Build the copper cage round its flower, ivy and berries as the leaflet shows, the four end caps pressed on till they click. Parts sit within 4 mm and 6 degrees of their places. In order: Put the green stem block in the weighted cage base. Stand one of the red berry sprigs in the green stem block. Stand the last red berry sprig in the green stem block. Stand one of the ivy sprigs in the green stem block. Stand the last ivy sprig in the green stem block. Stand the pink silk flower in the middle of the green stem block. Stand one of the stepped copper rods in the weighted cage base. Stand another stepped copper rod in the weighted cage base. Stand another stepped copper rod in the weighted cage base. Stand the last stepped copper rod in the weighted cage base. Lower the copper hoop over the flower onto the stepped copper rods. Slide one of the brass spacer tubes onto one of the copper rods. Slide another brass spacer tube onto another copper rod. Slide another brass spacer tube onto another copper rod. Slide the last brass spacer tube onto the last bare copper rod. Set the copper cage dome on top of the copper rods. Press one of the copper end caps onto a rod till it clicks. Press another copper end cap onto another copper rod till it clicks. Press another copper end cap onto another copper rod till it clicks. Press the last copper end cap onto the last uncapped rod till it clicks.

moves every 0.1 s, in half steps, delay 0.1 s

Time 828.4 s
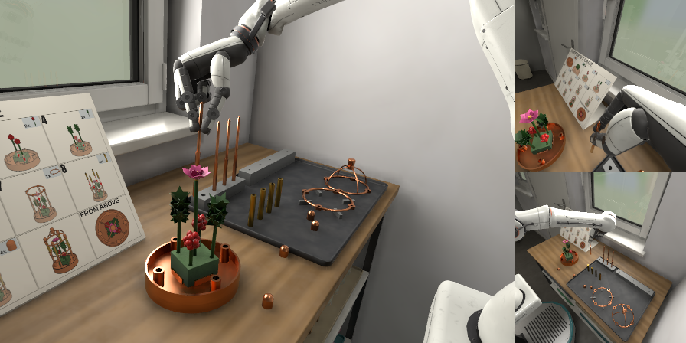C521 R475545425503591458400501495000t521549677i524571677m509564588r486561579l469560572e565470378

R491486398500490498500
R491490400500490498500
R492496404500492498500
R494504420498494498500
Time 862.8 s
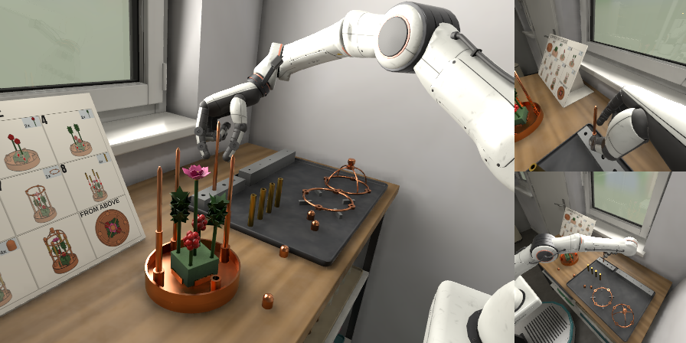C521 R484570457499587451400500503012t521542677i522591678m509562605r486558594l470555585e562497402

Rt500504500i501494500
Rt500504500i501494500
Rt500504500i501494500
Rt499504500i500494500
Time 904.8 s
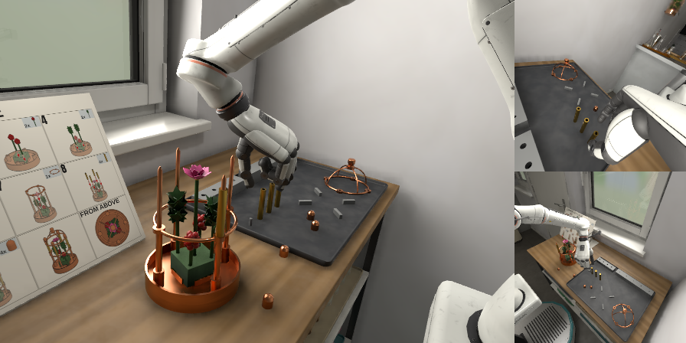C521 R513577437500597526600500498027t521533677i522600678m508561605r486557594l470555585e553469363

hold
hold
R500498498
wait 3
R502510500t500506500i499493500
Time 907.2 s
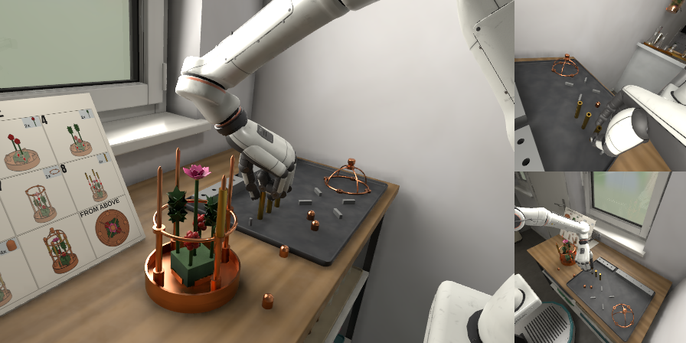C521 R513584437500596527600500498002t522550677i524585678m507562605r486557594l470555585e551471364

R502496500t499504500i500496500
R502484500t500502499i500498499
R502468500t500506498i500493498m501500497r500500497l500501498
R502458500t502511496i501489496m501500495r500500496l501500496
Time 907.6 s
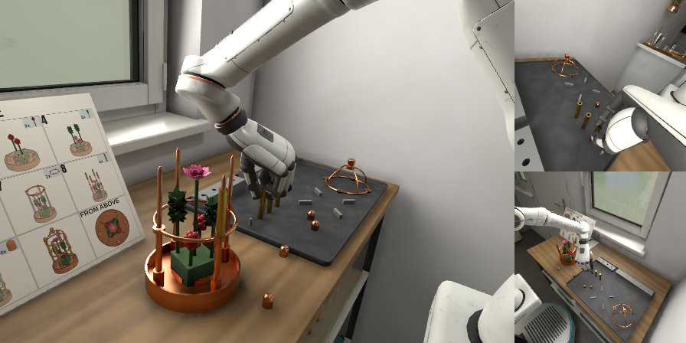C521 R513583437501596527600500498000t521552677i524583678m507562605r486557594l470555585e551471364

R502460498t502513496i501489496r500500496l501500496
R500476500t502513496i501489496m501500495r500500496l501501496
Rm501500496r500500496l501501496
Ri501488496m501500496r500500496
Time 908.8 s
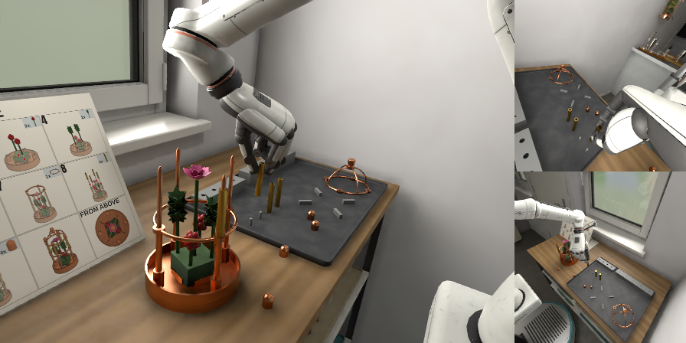C521 R509563427502596527600499498000t521553676i523582678m509563590r486559580l469559573e556465357

R475416431t501510497i501490497r499502499
R475418431t502512496i502489496
R477418429t502513496i502487496
R479422426
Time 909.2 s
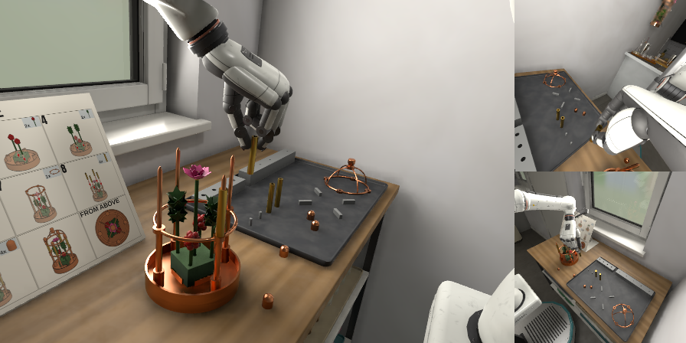C521 R503545412503596526600498498000t521553676i523581678m509564589r485561579l469560572e559462350

R478424422
R481434426
R482450436498500500500
R486472449
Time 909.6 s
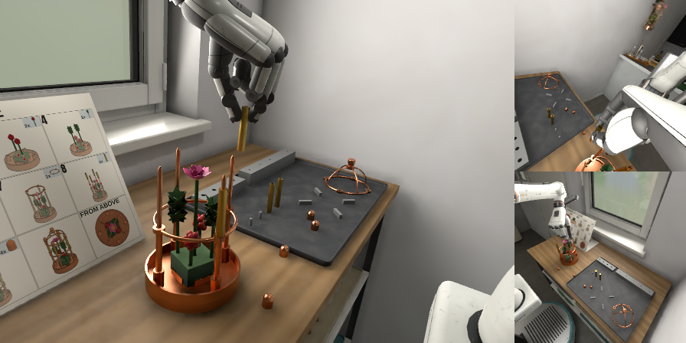C521 R498529396503596526600498498000t521553676i523581678m509564589r485561579l469560572e560460344

R494498471500500500500
R500518488
R501516496t502510497i502490496
R502504500t502512496i502488495
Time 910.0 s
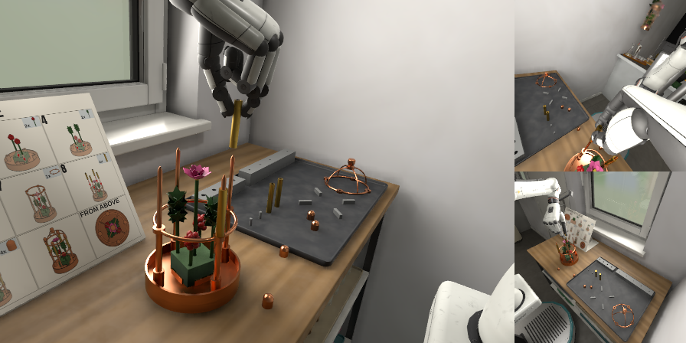C521 R495528389502596526600498498000t521553676i523581678m509564589r485561579l469560572e559460342

Rt502511496i502490496
Rt501506498i500494498m500500499
Rt501504499i500496499m500500499
Rm500500501
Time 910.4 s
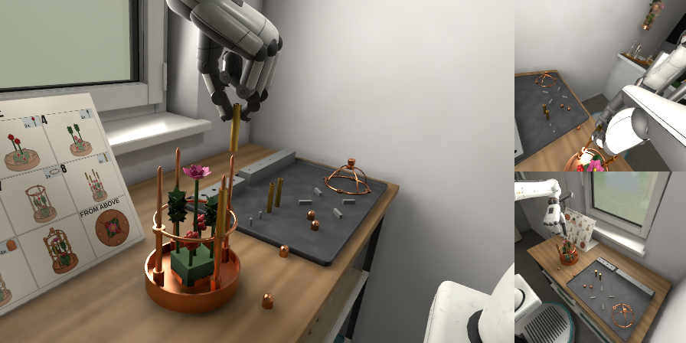C521 R495528389502597526600498498000t521553676i523581677m509564589r485561579l469560572e559460342

R504498501t501505499r500500501
Rl501499501
hold
R504498499
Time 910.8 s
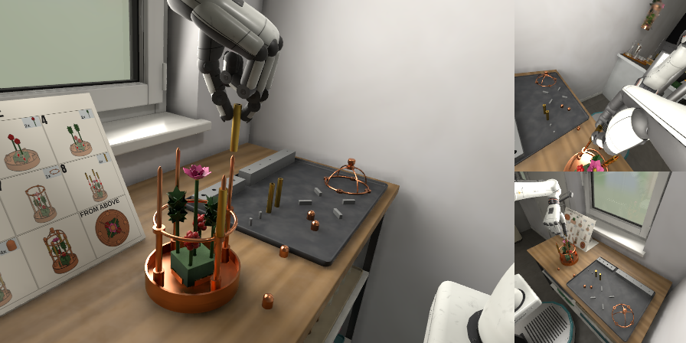C521 R495528389502597526600498498000t521552676i523582678m509564590r486561580l469559573e559460342

hold
hold
R502506500
R502512500
R502514500
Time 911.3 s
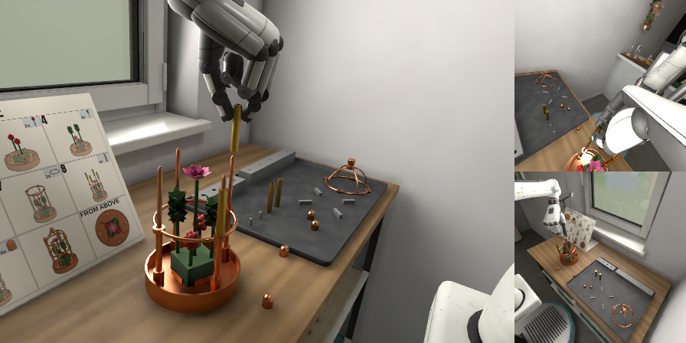C521 R495529389502597526600498498000t521552676i523582678m509564590r486561581l469559573e559460342

R502512500t501506498i501494498
R502522500
R502534502
R504546501
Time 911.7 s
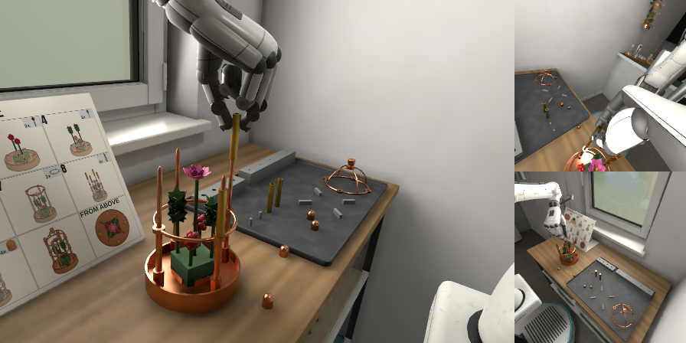C521 R495533389502597526600498498000t521553676i523582677m509564590r486561581l469559573e559460342

R504550499t501508498i501492498r500500499
R504550499t501509497i502491497l500501499
R502550500498500502500t501511497i502489497m500500499r500501499
R502546500t501512496i502488496
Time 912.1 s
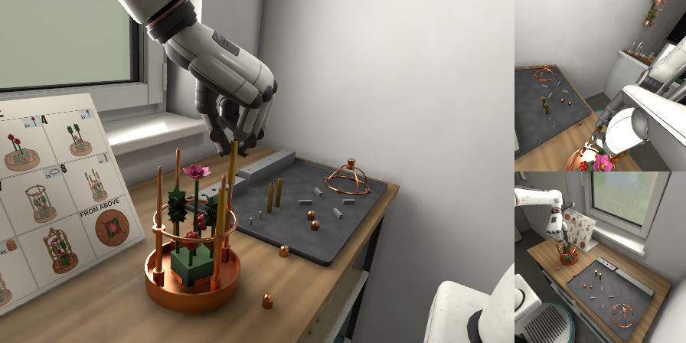C521 R495544389503596526600498498000t520553676i523582678m509564590r486561580l469559573e557461343

R502540500t502513496i502487496
R504528499
R504516499
hold
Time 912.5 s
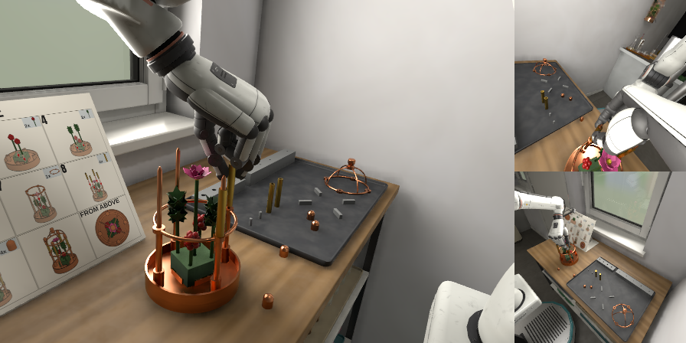C521 R495553389502597526600498498000t520553676i524581678m509564589r486561580l469560572e555462343

Rt503511497i501489496
R502498502t502506499i500494498r500500499
Rt502505499i500496499
Rt501504499i500497499r499500500
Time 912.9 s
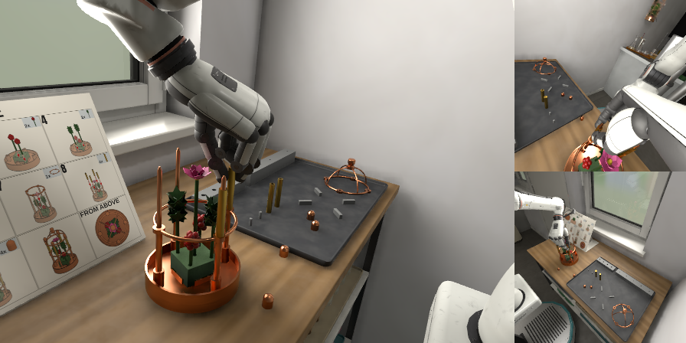C521 R495554389502597525600498498000t520553676i524581678m509564589r486561580l469560572e555462343

Rt500502499i500498499r500500501
Rt500500499i501500500
Rt500499500i500501500
Rt500498500i500502500
Rt500498500i499502500r500500499
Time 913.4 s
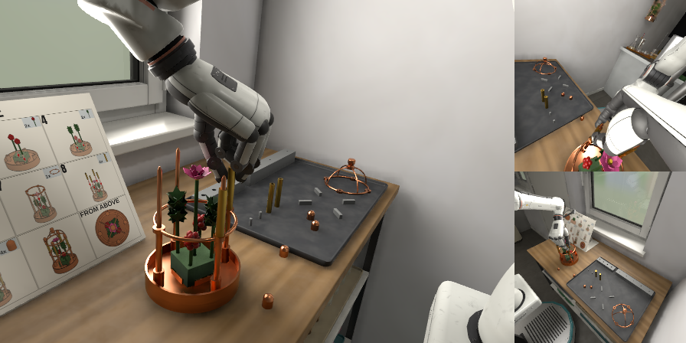C521 R495554389502597525600498498001t520551676i524583678m509564589r486561580l469560572e555462343

Rt500494500i499505500m500499502r500499502l500499502
Rt501494500m500500503r500497504
Ri499504500m500498510r500497509l500498505
Rm500499506l502497508
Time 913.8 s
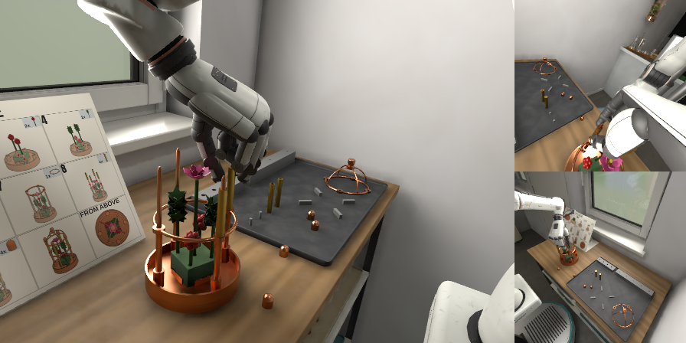C521 R495554389502597525600498498009t520545676i523587678m509563591r486559583l468559574e555462343

R502496500m499499510
R502482500m499500507r500500503l500501504
R502468500m500500507r500500503l500500503
R504462499r500500503
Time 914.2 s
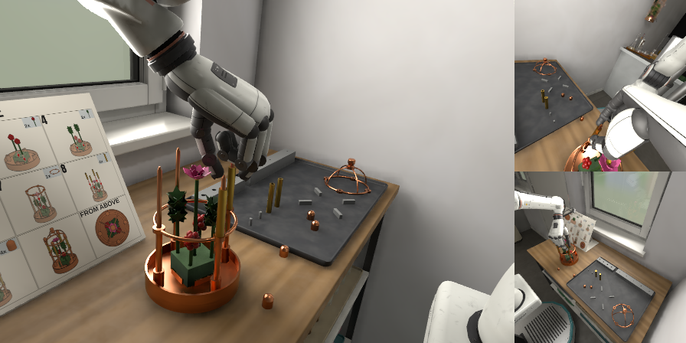C521 R495552389502597525600499498009t521544676i522589678m509561603r486558590l469557582e555462343

R504466499r500500503l501498502
R502478502l501499501
hold
hold
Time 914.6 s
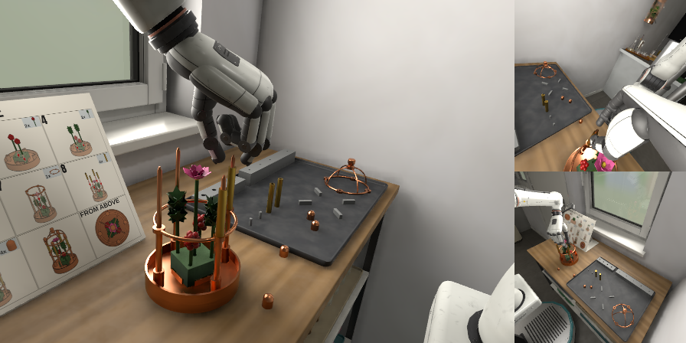C521 R495546389502597525600499498010t521544676i522589678m509562605r486557593l470555584e557461343

hold
R513506518502502500500t501496501i499504500
R524514541506504501500t501490501i499509500
R539524561508508501500t500489500i499510500
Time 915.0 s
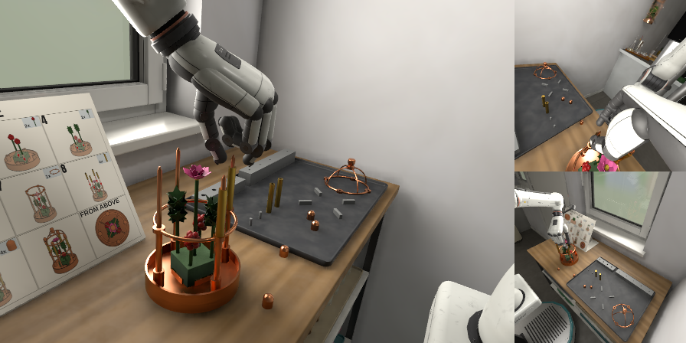C521 R497547391502596526600498497013t521542677i522591678m509562605r486557594l470555584e557461343

R549534569510510500500
R549548573512512500500t500497500
R544558574514514500500
R535566572516514500500i500501500
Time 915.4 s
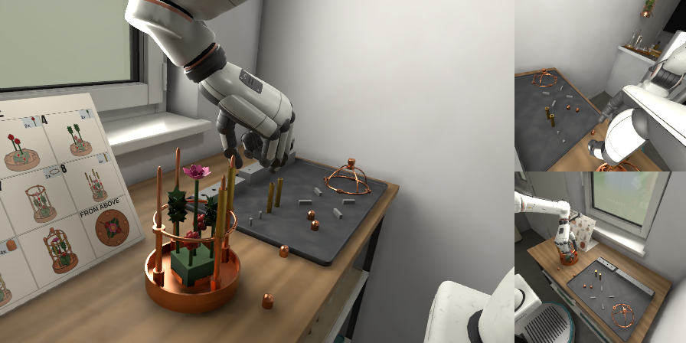C521 R506556407505594534599499489026t521533677i521599678m509562605r486557594l470555584e559461347

R527570569516514500500
R520572568516514498500
R517572570514512498500
R515570571512510500500
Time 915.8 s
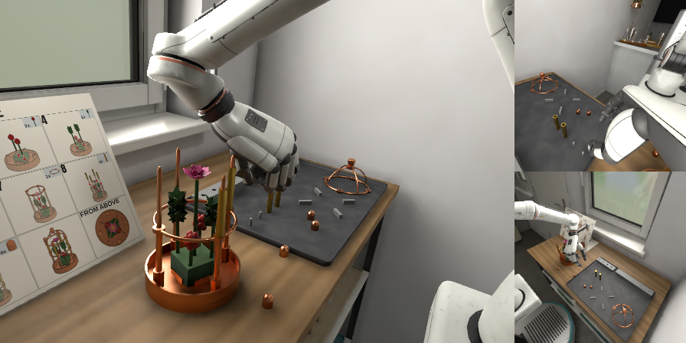C521 R512571422511589543598499478027t521533677i521600678m509562605r486557594l470555584e553466355

R514560569512510500500
R513540557508506501500
R511522545504502501500
R508506523
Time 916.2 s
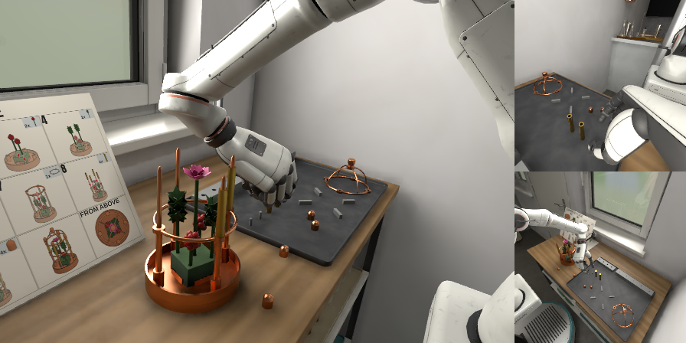C521 R515583436515586548596500472027t521533677i521600678m509562605r486557594l470555584e546474364

hold
hold
hold
hold
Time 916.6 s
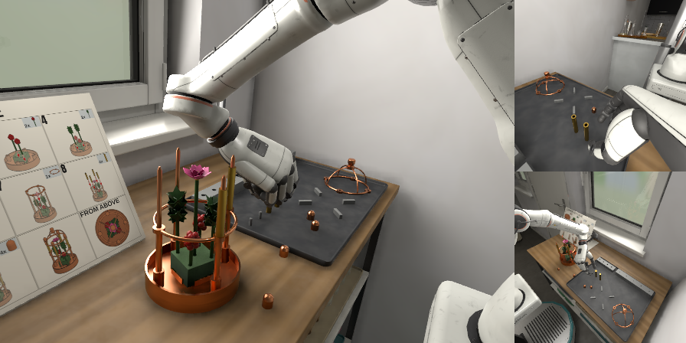C521 R516583438514586549596501472027t521533677i521600678m509562605r486557594l470555584e546475365

hold
hold
R500498500
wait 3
R505500507t500506500i500495500
R507502517
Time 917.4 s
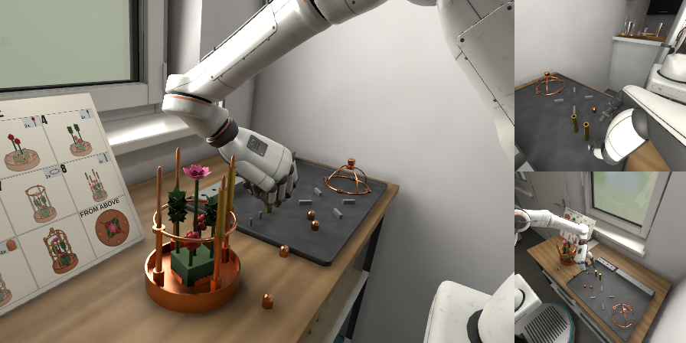C521 R516583438514586549596501472027t521533677i521600678m509562605r486557594l470555584e546475365

R510504523t500506500i500495500
R508502523t500505500i500495500
R507500521i500495500
R507500517t500504499i500496499m499500499r500500499l500500499
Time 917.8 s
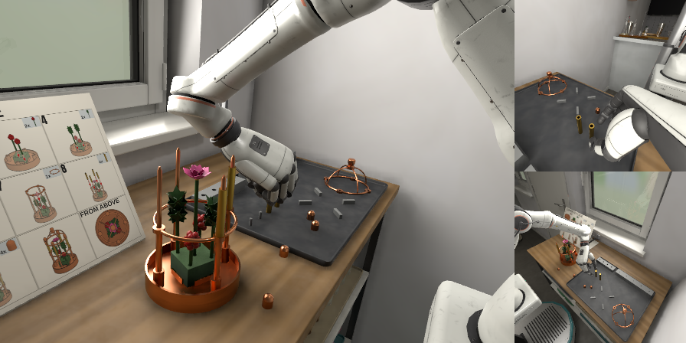C521 R517584442514586549596500472017t521540677i522594678m509562605r486557594l470555584e546476367

R505500509t500501500i500498500m499500501r499500500l500500501
hold
Rm500500501r500500501l500500501
hold
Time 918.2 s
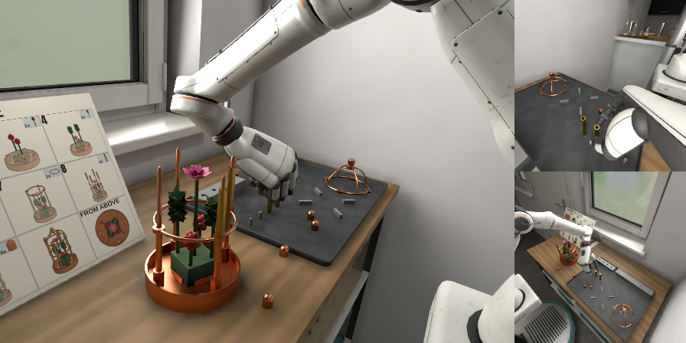C521 R518584445514586549596501472013t521542677i522591678m509561606r486557594l470555585e546477368

Rt500503500i500497500
Rt500506500i500494500
R500500502500500502500
Rt500505500i500494500
Rt500505500i501494500
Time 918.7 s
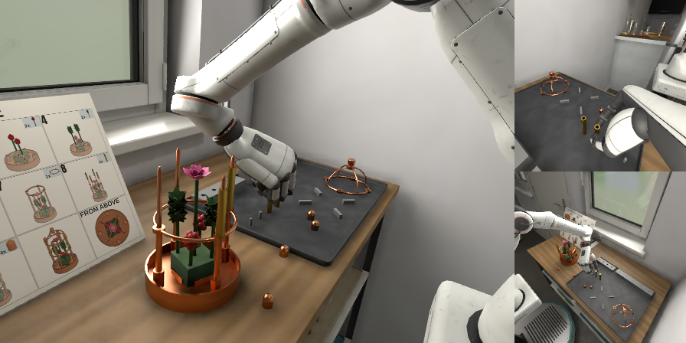C521 R518584445513586549596501472005t522548677i522586678m509561606r486557594l469555585e546476368

Rt500505500i501494500
Rt500505500i501494500
Rt500503499i500496499l501500499
Rt500509497i501491497m500500497r500500497l501501497
